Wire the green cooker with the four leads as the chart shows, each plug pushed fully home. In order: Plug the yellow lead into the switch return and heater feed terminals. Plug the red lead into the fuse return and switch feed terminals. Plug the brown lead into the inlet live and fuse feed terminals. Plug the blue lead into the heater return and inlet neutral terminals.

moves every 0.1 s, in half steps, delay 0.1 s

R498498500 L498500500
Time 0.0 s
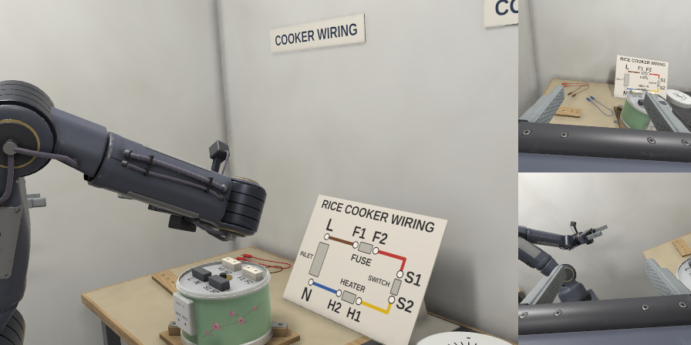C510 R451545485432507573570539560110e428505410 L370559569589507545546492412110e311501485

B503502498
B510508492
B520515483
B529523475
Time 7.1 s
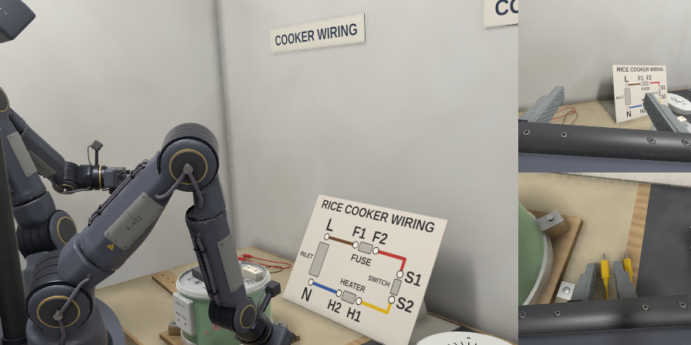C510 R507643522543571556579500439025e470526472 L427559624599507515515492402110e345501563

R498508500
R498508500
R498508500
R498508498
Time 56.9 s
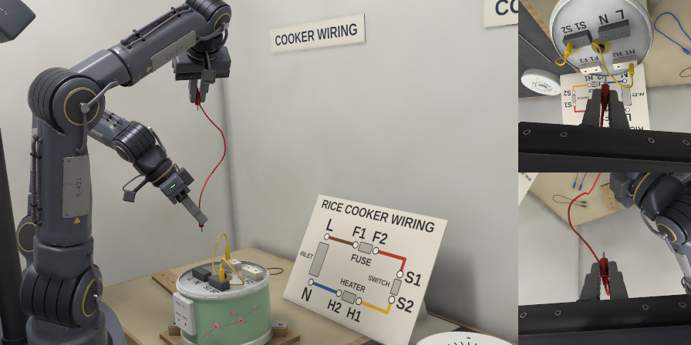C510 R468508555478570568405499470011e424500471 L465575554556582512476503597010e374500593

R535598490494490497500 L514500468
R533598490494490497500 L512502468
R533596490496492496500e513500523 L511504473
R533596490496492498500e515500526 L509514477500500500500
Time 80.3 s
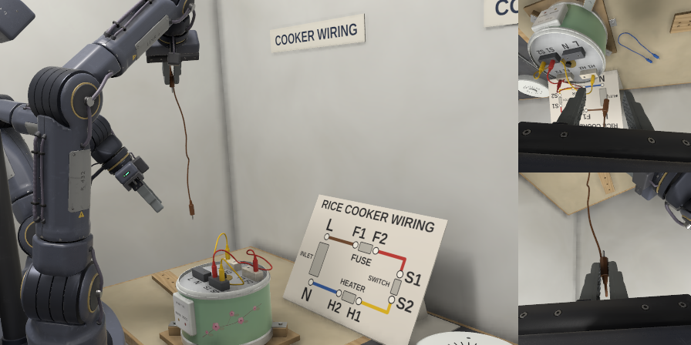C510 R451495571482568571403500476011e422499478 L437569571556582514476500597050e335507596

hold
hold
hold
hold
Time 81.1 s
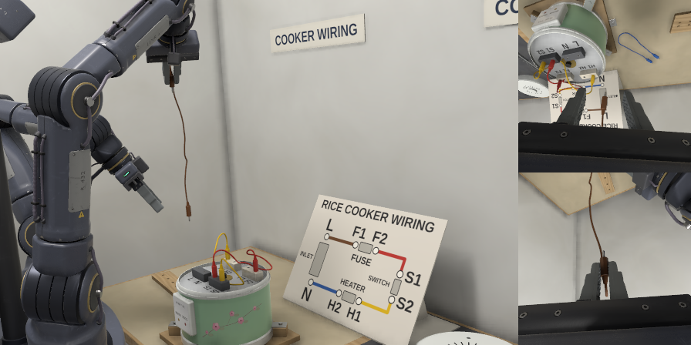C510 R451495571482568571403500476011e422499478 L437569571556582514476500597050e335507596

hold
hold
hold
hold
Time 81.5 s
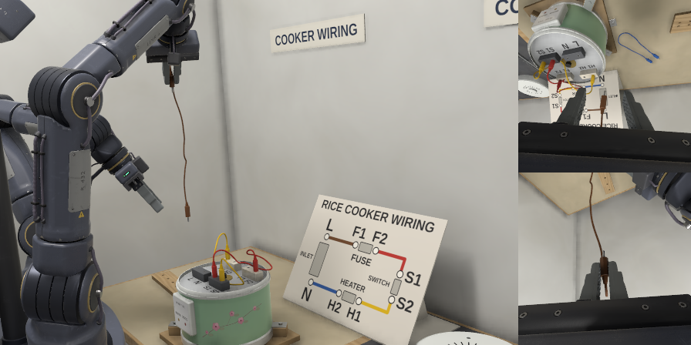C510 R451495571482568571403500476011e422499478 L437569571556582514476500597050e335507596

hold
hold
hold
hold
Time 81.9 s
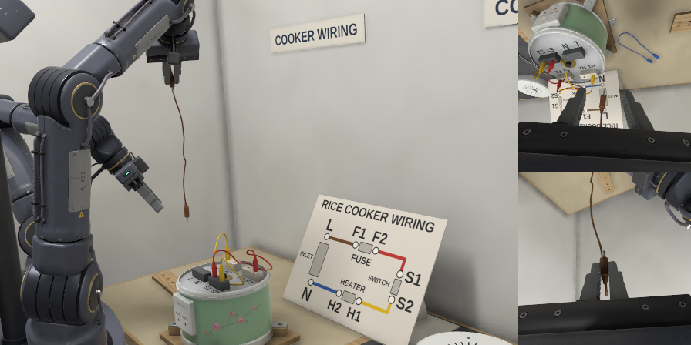C510 R451495571482568571403500476011e422499478 L437569571556582514476500597050e335507596

hold
hold
hold
hold
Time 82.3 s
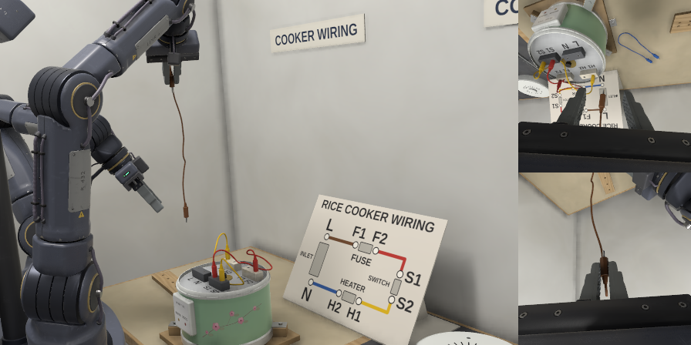C510 R451495571482568571403500476011e422499478 L437569571556582514476500597050e335507596

hold
hold
L535512506502500500486
L570524512502500500482
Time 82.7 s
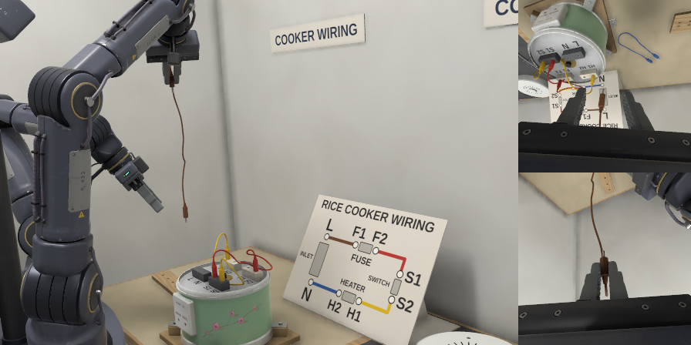C510 R451495571482568571403500476011e422499478 L438569571556582514476500597050e335507596

L578528515504500502500
L564520515
L535510508
L512502503
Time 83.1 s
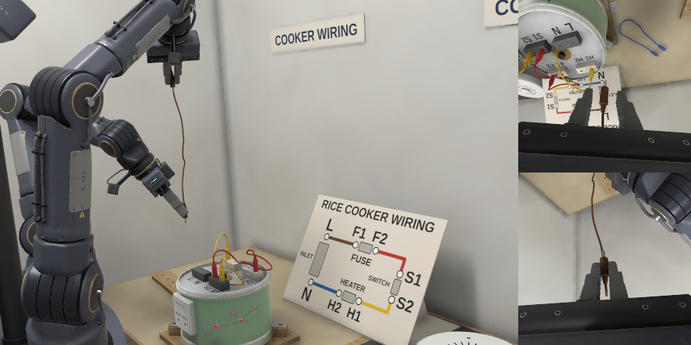C510 R451495571482568571403500476011e422499478 L452574574555582515476498597032e352503599

hold
L498498498500500500468
hold
hold
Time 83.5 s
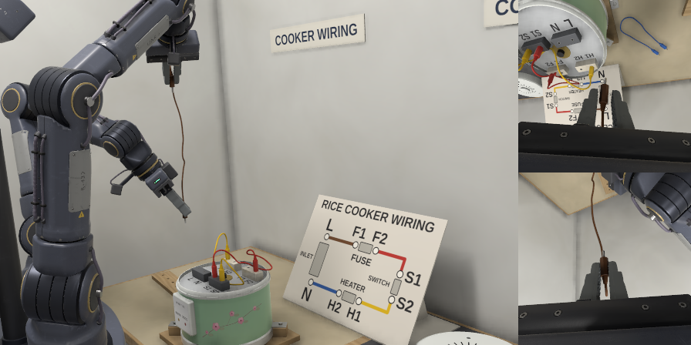C510 R451495571482568571403500476011e422499478 L453574574555582516476498597012e354503600

hold
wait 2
R506512495500498500500 L500498496
R513526492498496498500 L501498490
R521544488496492498500 L504500483
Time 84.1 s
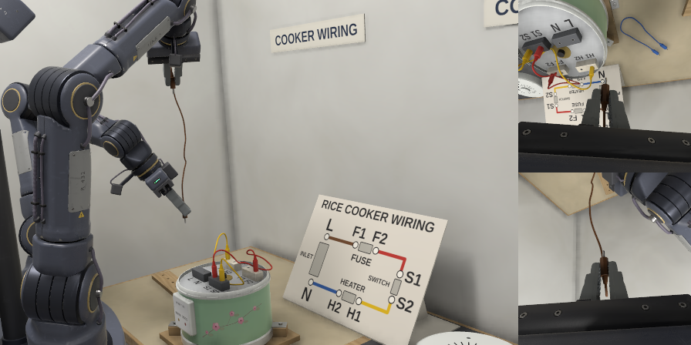C510 R452497571482568571403500475011e422499478 L453574574555582515476498597010e355503600

R526556485496492498500 L508500479
R538576482496490498500 L511498473
R544588479494490497500 L512500468500500498500
R546596477494490497500 L512500466
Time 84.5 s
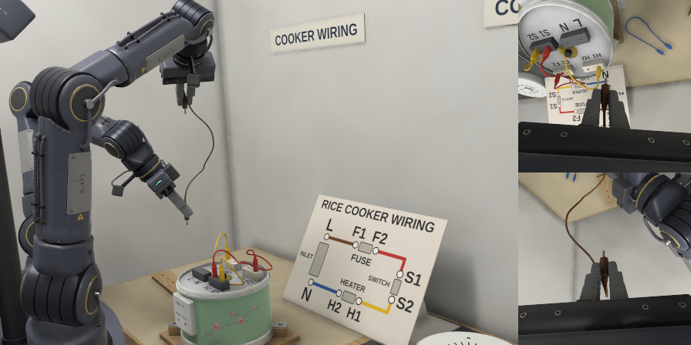C510 R459510568478570567405500469011e423499475 L455574569555582516476498597010e359502601

R544596477494492497500 L510502467
R542594479494492497500 L511504469
R542598479494490497500 L511510471
R542598481494490497500e515502522 L507518477
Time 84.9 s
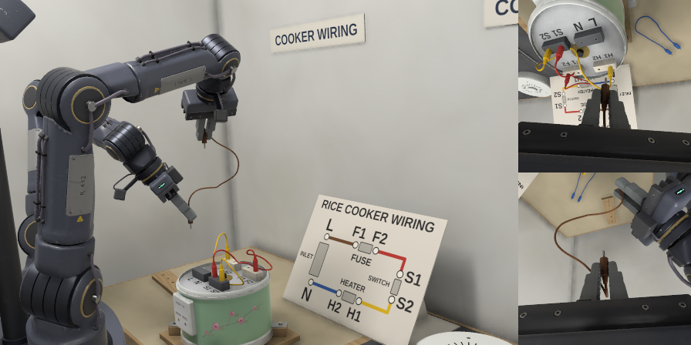C510 R469530564475574563407500463011e426500474 L458575563556582516475498597010e367502601

R540596479494490497500 L504526483
R536596482494490497500 L501530490500502498500
R536598482496492498500 L499532494
R532600484496492498500 L500532496
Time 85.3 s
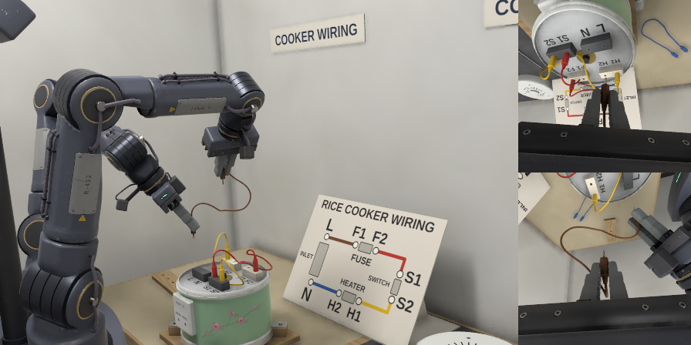C510 R477551560472577558410500456011e430500479 L459581560556581515476499597010e374502601

R530600484494492497500 L500534496
R526600485494490497500 L500534496
R525600487494490497500e535516540 L498532498498500498500
R519594490496490496500e533516541 L498528498
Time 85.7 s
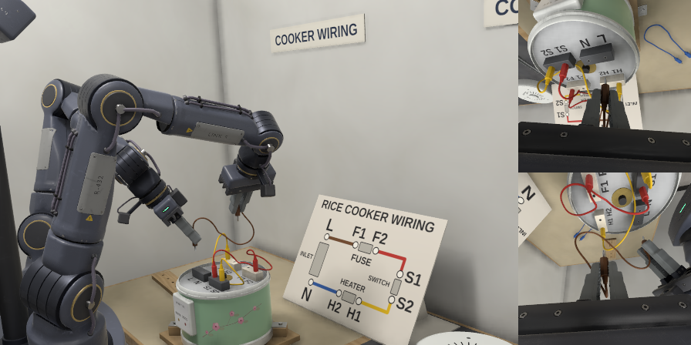C510 R484573557469579553414500450011e437503485 L460588559556581515476499597010e379503600

R513582490496492496500 L498524500
R507568493496494496500 L498520498
R504554496496494498500 L498518498
R500542498 L498514500
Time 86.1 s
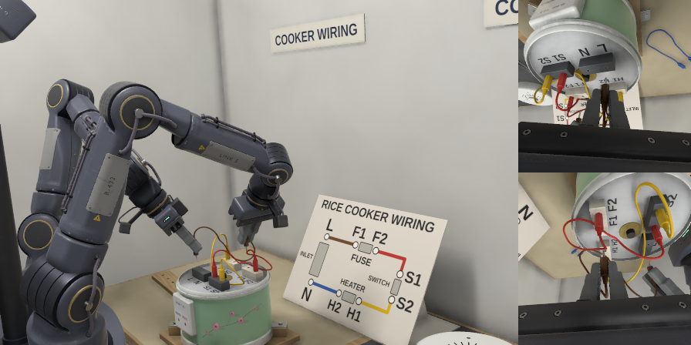C510 R487589555468581548417500445011e444506492 L459593559557581514476500597010e382503600

R500530498 L498508500
R498514498
L498500498
hold
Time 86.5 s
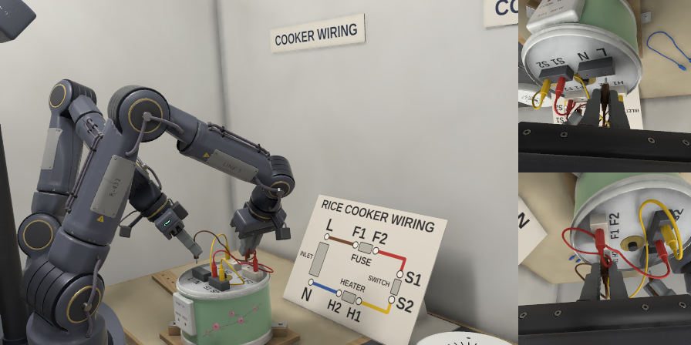C510 R487595555467582547417499444011e447508494 L459595559557581514476500597010e384503600

R498498500
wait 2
R500498500502500500500 L498500500
R504496502504500502500 L500502500500498500500
R508494503504500502500
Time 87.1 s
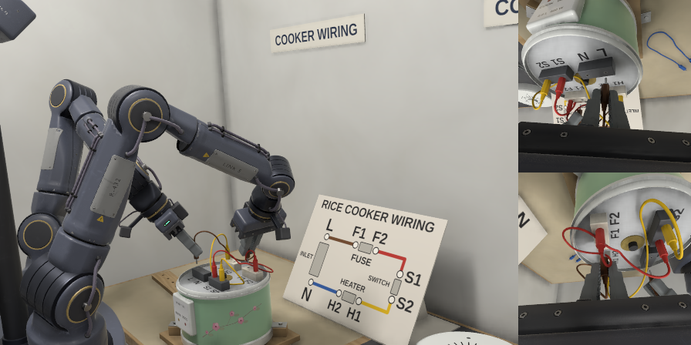C510 R487595555467581548417500444011e447508494 L460595559557581514476500597010e384503600

R508494503504500504500 L502502500498500502500
R504500502 L500504500
R502506500 L498506500
R500510500 L498506498
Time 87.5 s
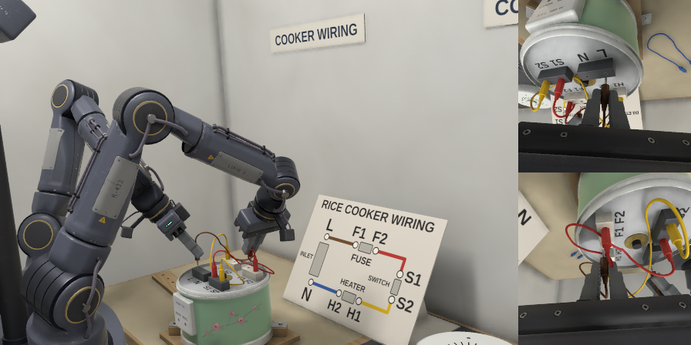C510 R489594556465579550417499444011e448509494 L460596559556582514476500597010e385504600

R498512500 L498504498
R498510498 L498504498
R494506497 L498504500
R488502497 L498506500
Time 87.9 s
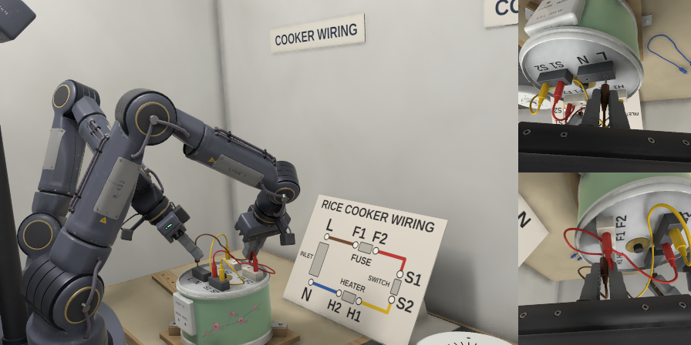C510 R489596556465579550417499444011e449509495 L460597559556582514476500597010e386504600

R486500498
R486498498 L498504498
R486498498 L498504498
R486498500 L498506500
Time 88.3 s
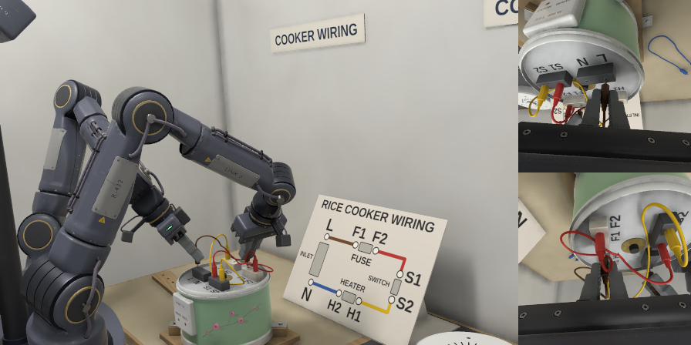C510 R486597555466579550417500444011e448509494 L460598559556582514476500597010e387504600

R486498500 L496506500
R486498500 L496506500
R494500499 L496510500
R502498500 L498514500
